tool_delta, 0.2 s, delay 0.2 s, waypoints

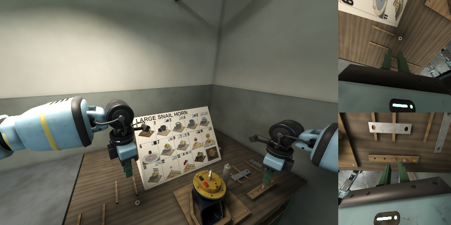R 382 402 351, 0 100 1, 77 -1 64, 21. L -141 327 317, 0 100 0, 56 0 -83, 16. Base. Camera 468, 0 34 94, 100 0 0

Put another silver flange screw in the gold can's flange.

R500500520500500500500 L501500499500499500500 B500500500
